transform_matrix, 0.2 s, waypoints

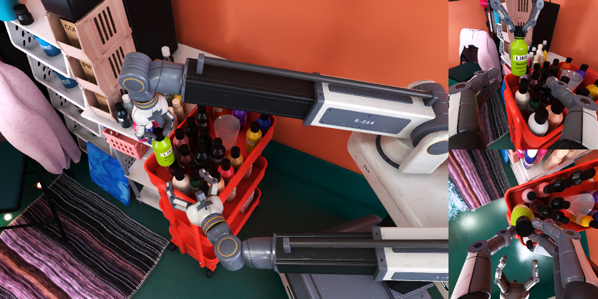R 666 -431 1028, -4 -9 -100, -92 -39 7, 18, tips 0 -17 144, 12 20 146, -12 15 145. L 625 -296 962, 17 -96 -20, -98 -18 0, 78, tips 0 48 145, 12 -47 147, -12 -47 147. Camera 668 144 1763, -18 -52 -83, -95 32 0
right matrix: 0.390 -0.920 -0.041 0.666 -0.918 -0.385 -0.091 -0.431 0.068 0.073 -0.995 1.028; gripper: 0.018; thumb: 0.000 -0.017 0.144; index: 0.012 0.020 0.146; middle: -0.012 0.015 0.145
left matrix: 0.036 -0.984 0.174 0.625 -0.198 -0.178 -0.964 -0.296 0.980 0.000 -0.201 0.962; gripper: 0.078; thumb: 0.000 0.048 0.145; index: 0.012 -0.047 0.147; middle: -0.012 -0.047 0.147

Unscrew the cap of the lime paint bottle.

right matrix: 0.035 -0.997 -0.072 0.647 -0.997 -0.030 -0.070 -0.413 0.067 0.074 -0.995 1.036; gripper: 0.003; thumb: 0.000 0.012 0.129; index: 0.012 -0.006 0.135; middle: -0.012 -0.006 0.137
left matrix: 0.035 -0.984 0.174 0.630 -0.198 -0.178 -0.964 -0.324 0.980 0.000 -0.201 0.955; gripper: 0.079; thumb: 0.000 0.049 0.145
